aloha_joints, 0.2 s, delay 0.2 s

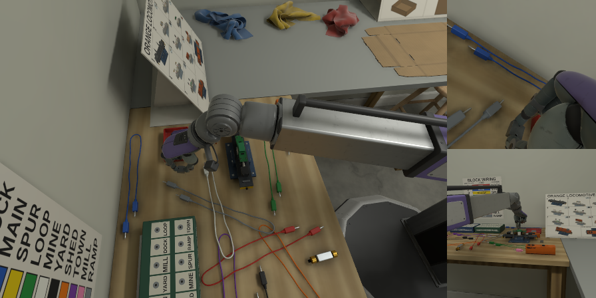R joints 16 94 252 1 -57 -1, 863 -215 44, -1 0 -100, 97 -26 -1, 0, tips 15 34 121, 16 64 122, 7 32 71, -8 28 65, -17 31 57. Torso joints 495. Base. Camera 804 128 625, -8 -55 -83, -99 14 0
[0.280, 1.640, 0.252, 0.017, -1.002, -0.024, 0.00, 0.015, 0.034, 0.121, 0.016, 0.064, 0.122, 0.007, 0.032, 0.071, -0.008, 0.028, 0.065, -0.017, 0.031, 0.057, 0.495, 0.000, 0.000, 0.000]

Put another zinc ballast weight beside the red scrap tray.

[0.269, 1.598, 0.265, -0.016, -0.952, 0.016, 0.00, 0.016, 0.045, 0.117, 0.017, 0.053, 0.120, 0.007, 0.032, 0.071, -0.008, 0.029, 0.063, -0.016, 0.031, 0.057, 0.495, 0.000, 0.000, 0.000]
